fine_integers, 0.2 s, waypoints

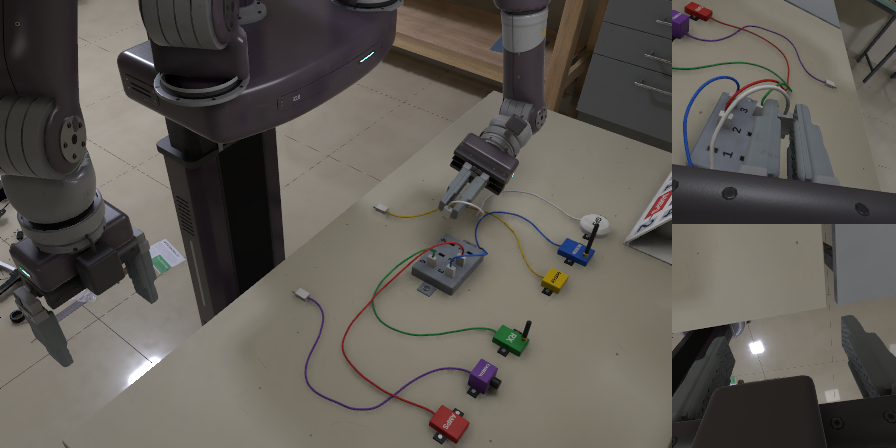R 240 -499 226, 0 0 -100, 0 -100 0, 94. L 357 28 96, -2 -95 -31, -97 -5 22, 13. Base. Camera 678 -666 717, -47 58 -66, 78 63 0
23971,-49947,22642,-31403,-3,26,9400,35740,2844,9608,15471,-12441,8847,1268,0,0,0

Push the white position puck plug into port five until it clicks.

23962,-49948,22628,-31399,-2,22,9400,36787,973,7799,13949,-13045,10568,0,-15,4,0
